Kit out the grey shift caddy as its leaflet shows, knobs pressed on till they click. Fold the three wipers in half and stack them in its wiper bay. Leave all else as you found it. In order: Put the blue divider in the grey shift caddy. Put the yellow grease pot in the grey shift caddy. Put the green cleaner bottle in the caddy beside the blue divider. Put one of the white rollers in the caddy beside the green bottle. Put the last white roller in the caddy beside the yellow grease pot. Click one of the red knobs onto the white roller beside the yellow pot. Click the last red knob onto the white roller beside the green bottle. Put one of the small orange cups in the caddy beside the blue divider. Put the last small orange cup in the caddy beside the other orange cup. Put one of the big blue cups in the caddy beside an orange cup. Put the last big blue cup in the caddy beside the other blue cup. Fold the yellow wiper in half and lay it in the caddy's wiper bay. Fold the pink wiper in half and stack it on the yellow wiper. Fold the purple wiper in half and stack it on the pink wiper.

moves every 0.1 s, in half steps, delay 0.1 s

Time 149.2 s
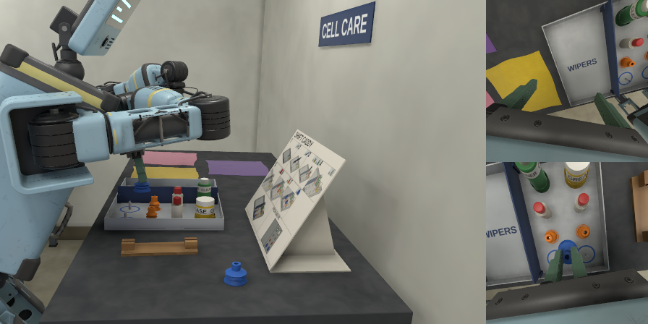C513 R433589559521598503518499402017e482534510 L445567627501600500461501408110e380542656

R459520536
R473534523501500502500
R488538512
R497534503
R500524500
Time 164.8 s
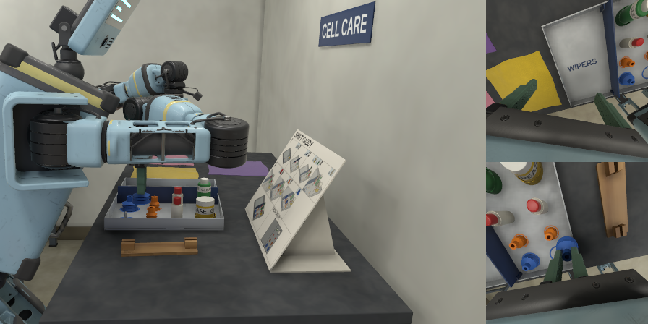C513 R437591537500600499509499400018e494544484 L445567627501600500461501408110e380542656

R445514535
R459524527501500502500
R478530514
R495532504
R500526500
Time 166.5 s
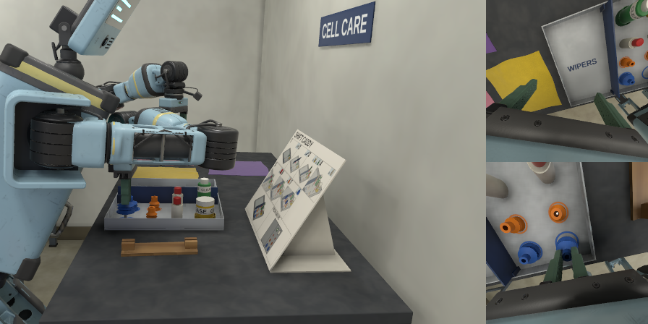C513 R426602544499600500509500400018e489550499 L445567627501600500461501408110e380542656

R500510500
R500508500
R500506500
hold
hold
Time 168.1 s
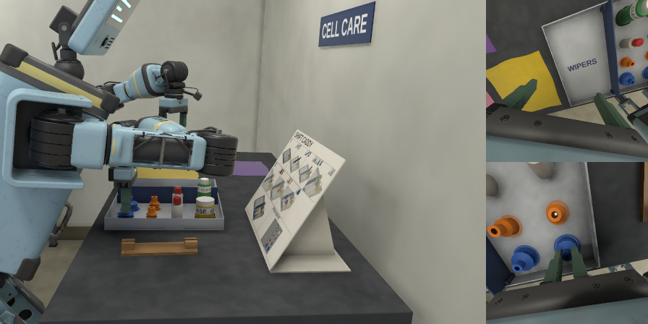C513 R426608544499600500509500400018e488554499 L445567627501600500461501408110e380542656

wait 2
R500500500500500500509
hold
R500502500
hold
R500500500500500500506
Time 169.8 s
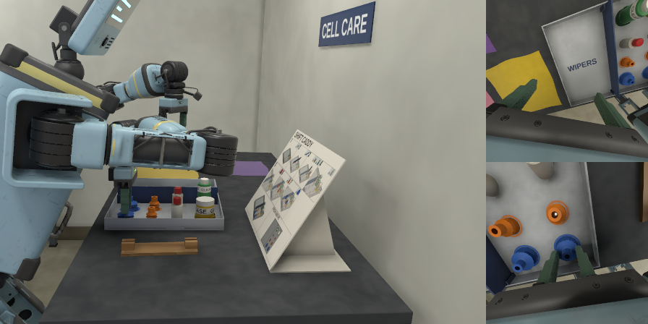C513 R426607544499600500509500400033e488554499 L445567627501600500461501408110e380542656

R500458500500500500504
R505442498
R513432499500498500500
R527436497500488500500
R544448496499478498503
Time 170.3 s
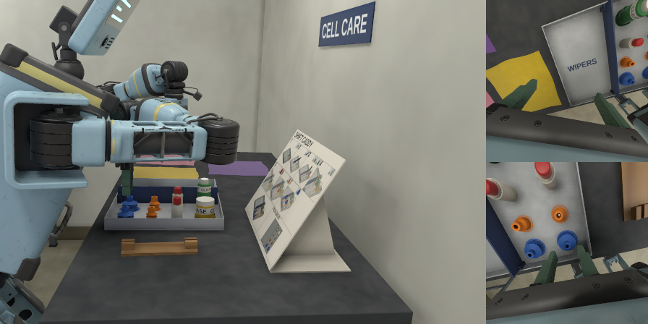C513 R428593544499600500511500401039e489546499 L445567627501600500461501408110e380542656

R557456495499474498500
R562460492500472500500
R560464493500472500500e515480450
R557468495499476498500e511470456
R547472497499480498500e508472464
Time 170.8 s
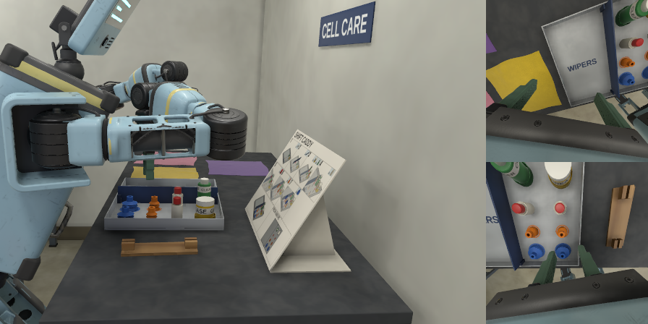C513 R443581542500600500535500406042e494540486 L445567627501600500461501408110e379542656

R536478497500484500503e504484474
R523486498500490500500e503486481
R513492499500494500500e500482489
R506496499e498480495
Re498480495
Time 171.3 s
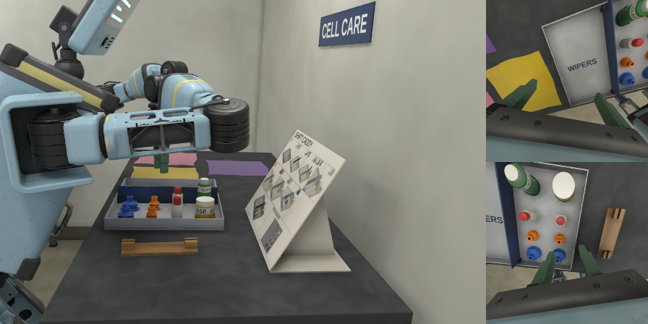C513 R451576541500600500545500411045e495534479 L445567627501600500461501408110e379542656

hold
hold
hold
hold
hold
B500502499
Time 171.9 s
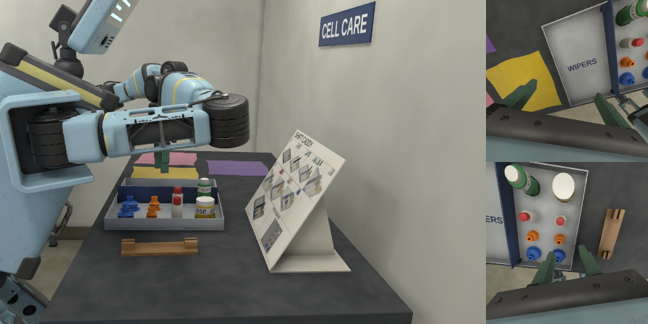C513 R451576541500600500545500411045e495532478 L445567627501600500461501408110e379541656

B500504498
B499507496
B499511494
B499514493
B499517491
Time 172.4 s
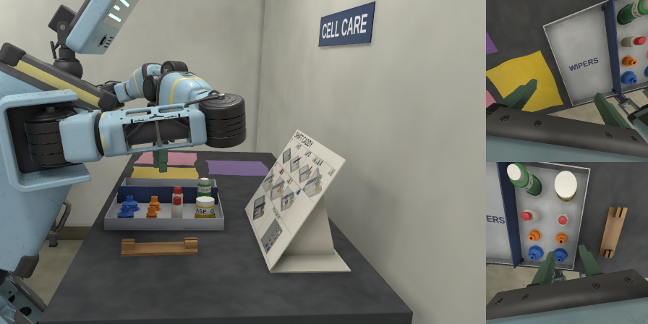C513 R449576543500600500544500410045e491532480 L444567629501600500459501409110e379541660

B499519490
B499522488
B499524487
B498527485
B498529484
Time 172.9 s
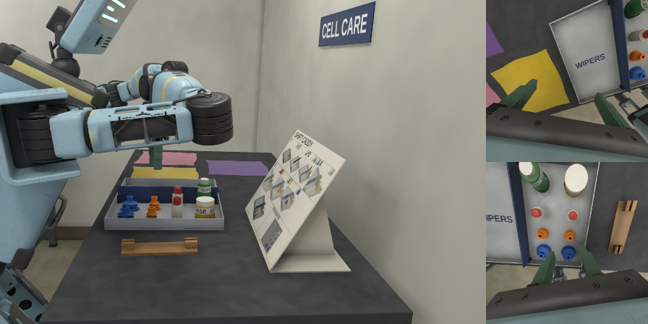C513 R445576550500600500540500408045e486532484 L443567636501600500456501410110e380541668

B498531483
B498533483
B498534482
B498535481
B498537480
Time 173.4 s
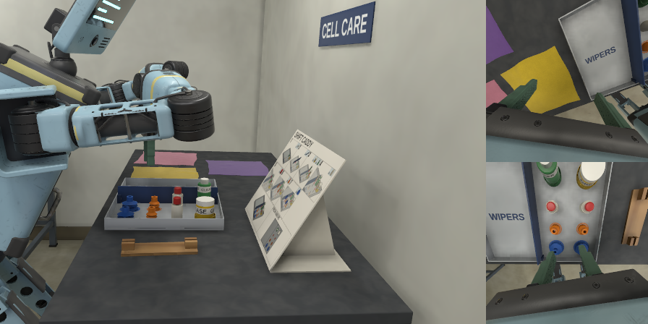C513 R438576560500600500534500406045e475532492 L443567646501600500450501413110e381541682

B498538480
B498539479
B498539479
B498539479
B498539479
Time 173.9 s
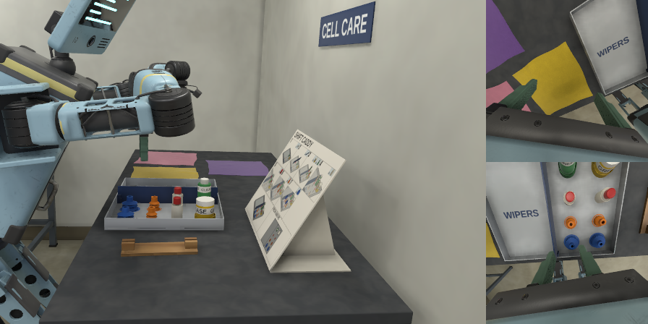C513 R431576574500600500526500403045e463532502 L443567659501600500443501418110e385541699

B498538479
B498538480
B498537480
B498536480
B498535481
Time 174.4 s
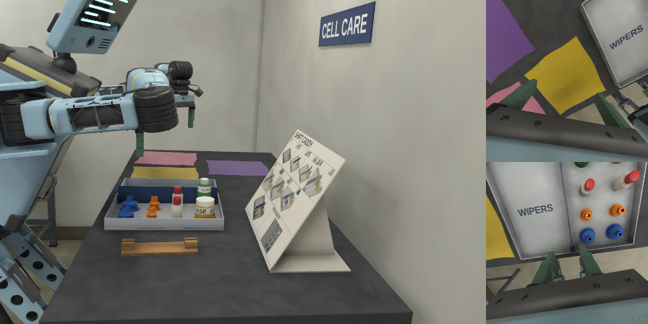C513 R426576587500600500518500402045e451532514 L444567671501600500437501423110e389541716

B498534482
B498532483
B498530484
B499527485
B499525487
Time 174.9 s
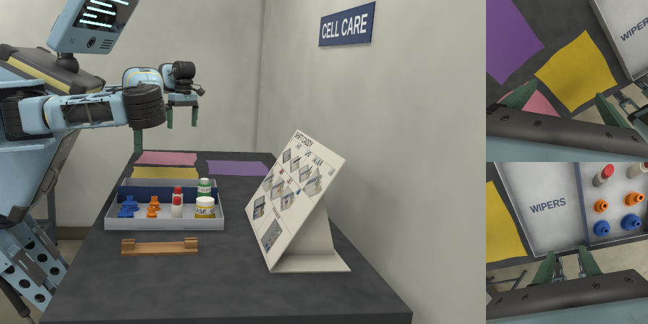C513 R422576599500600500512500401045e442532524 L445567681501600500432501427110e394541730

B498523488
B498520489
B499517490
B499515492
B499512494
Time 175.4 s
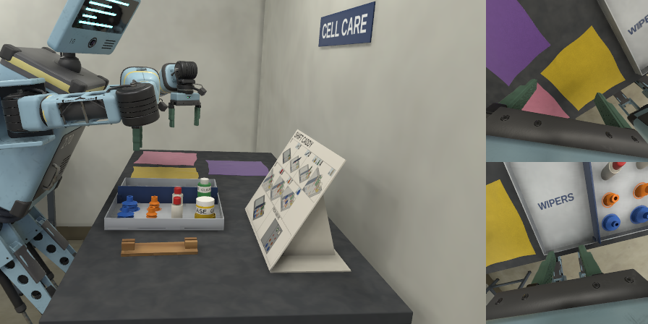C513 R420576606500600500508500400045e437532531 L447567688501600500429501430110e398541739

B500508496
B500505497
hold
hold
hold
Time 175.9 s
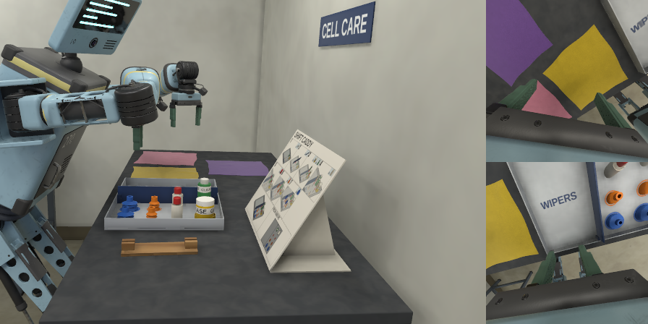C513 R419576608500600500506500400045e435532534 L447567689501600500428501431110e399541742

R501500502500498500500 L500500500500498500500
L498502501500494500500e493490505
R502502505500494500500 L497504503500488500500e492484506
R501504508500492500500 L495506504500484500495
R502504510500488500500 L493508503500478500500e490488507
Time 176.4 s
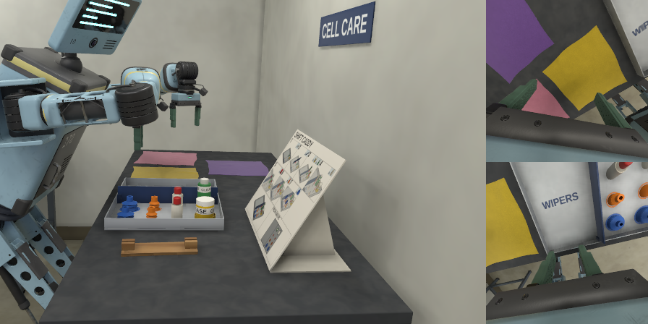C513 R420577609500600500510500400045e435532534 L447567690501600500433501426110e398540743

R506504513500486500500 L492510506500472500497e483484512
R506506515500482500500 L490510507500468500500e483488512
R506506519500480500500 L490512507500468500496
R505506522500478500500 L492510506500466500500
R507508521500476500500 L490512507500466500497
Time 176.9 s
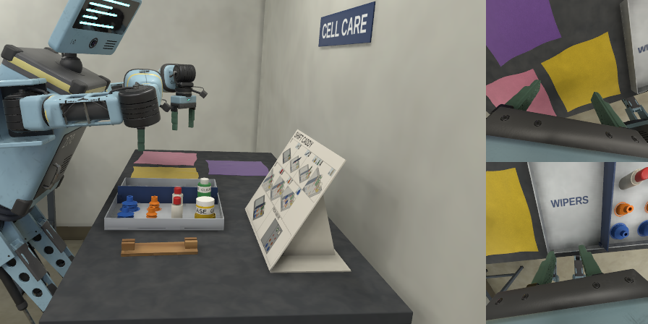C513 R421578613500600500525500403045e436533538 L445570691502600500455501411098e395537746

R507508521500476500500 L490512507500466500500
R508506523500476500500 L490512507500466500496
R508506523500476500500 L490512507500466500500
R508508523500476500500 L492512506498466501497
R507508521500476500500 L492512506498466501500
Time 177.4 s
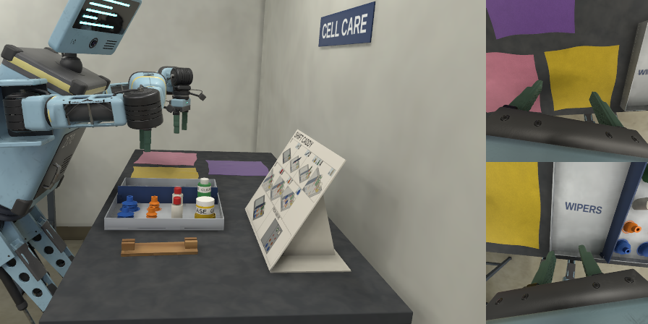C513 R423580619500600500547500412045e437535544 L442573693502600500487500401088e391539748

R507508521500474500500 L490512507501466502497
R508508523500474500500 L490512507501466502500
R508508523502476499500 L489512505500466500496
R507506521502476499500 L490512507500466500500
R507506521500476500500 L490512507500466500497
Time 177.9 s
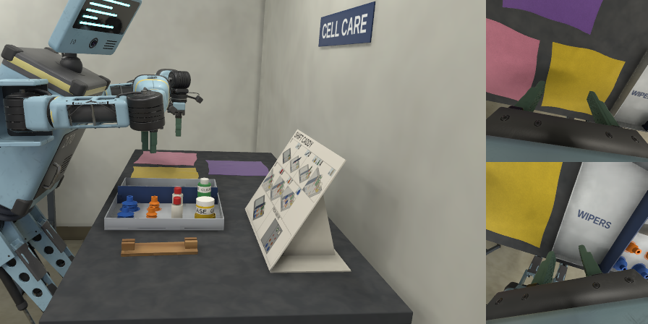C513 R425582625500600501567500425045e438537549 L439577695501600500520499402081e389540750

R508508523500476500500 L490512507500468500500e487494506
R508508523500476500500 L490512507500468500497e487494506
R506508524500476500500 L492512506500466500500
R508508523500476500500 L490514507500466500496
R508506523500476500500 L490512507500466500500
